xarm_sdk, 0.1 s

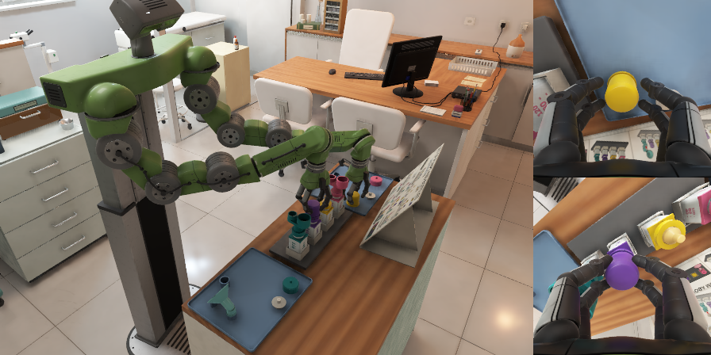R 523 152 160, 0 -1 -100, 65 76 -1, 25, tips 19 -20 146, 18 21 146, -18 20 146, -18 -20 145. L 605 433 41, 0 0 -100, 43 90 0, 51, tips 19 33 147, 18 -34 147, -18 -34 147, -18 34 147. Base. Camera 828 -850 952, -36 76 -55, 90 43 -1
right.set_servo_cartesian([523.3, 151.7, 160.0, -179.7, 0.2, 139.4])
right.set_gripper_position(167)
right.move_thumb(19.3, -19.5, 145.5)
right.move_index(18.4, 21.3, 145.7)
right.move_middle(-18.4, 19.7, 145.8)
right.move_ring(-18.4, -20.3, 145.4)
left.set_servo_cartesian([604.6, 433.2, 40.6, -179.9, -0.1, 154.4])
left.set_gripper_position(345)
left.move_thumb(18.5, 33.2, 146.8)
left.move_index(18.4, -34.0, 146.7)
left.move_middle(-18.4, -33.7, 146.6)
left.move_ring(-18.4, 33.9, 146.8)
base.move(0.0, 0.0, 0.0)

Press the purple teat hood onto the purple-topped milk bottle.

right.set_servo_cartesian([523.2, 151.9, 153.7, -179.9, 0.5, 139.4])
right.set_gripper_position(65)
right.move_thumb(17.0, 11.6, 129.4)
right.move_index(21.4, -23.7, 117.7)
right.move_middle(-15.4, -24.3, 118.8)
right.move_ring(-15.4, 22.7, 119.4)
left.set_servo_cartesian([604.5, 433.3, 40.7, -179.9, -0.1, 154.4])
left.set_gripper_position(348)
left.move_thumb(18.5, 33.3, 146.2)
left.move_index(18.4, -33.8, 146.7)
left.move_middle(-18.4, -33.4, 146.6)
left.move_ring(-18.4, 33.9, 146.4)
